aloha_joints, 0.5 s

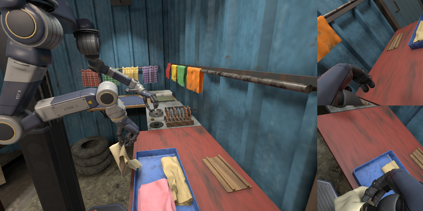R joints -2 -23 -4 123 13 -86 -20, 256 -125 965, -34 -1 -94, 83 47 -30, 0, tips 16 43 122, 24 55 125, 5 53 123, -10 43 56, -22 42 51. L joints -82 -66 57 86 -36 36 77, 403 316 972, 27 -27 -93, -66 65 -38, 45, tips 15 -17 124, 24 -77 125, 6 -77 125, -10 -40 66, -21 -39 60. Torso joints 767. Base. Camera 359 -689 1290, 8 95 -29, 99 -10 -5
[-1.429, -1.149, 0.989, 1.495, -0.622, 0.623, 1.345, 0.47, 0.015, -0.017, 0.124, 0.024, -0.077, 0.125, 0.006, -0.077, 0.125, -0.010, -0.040, 0.066, -0.021, -0.039, 0.060, -0.027, -0.393, -0.066, 2.147, 0.233, -1.495, -0.341, 0.00, 0.016, 0.043, 0.122, 0.024, 0.055, 0.125, 0.005, 0.053, 0.123, -0.010, 0.043, 0.056, -0.022, 0.042, 0.051, 0.767, 0.000, 0.000, 0.000]

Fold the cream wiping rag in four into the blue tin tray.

[-1.429, -1.149, 0.989, 1.495, -0.622, 0.623, 1.345, 0.47, 0.015, -0.017, 0.124, 0.023, -0.076, 0.125, 0.006, -0.077, 0.125, -0.010, -0.040, 0.065, -0.021, -0.039, 0.060, -0.037, -0.558, -0.068, 2.238, 0.222, -1.397, -0.359, 0.00, 0.018, 0.065, 0.112, 0.021, 0.043, 0.120, 0.005, 0.045, 0.119, -0.010, 0.043, 0.056, -0.022, 0.042, 0.051, 0.767, 0.000, 0.000, 0.000]
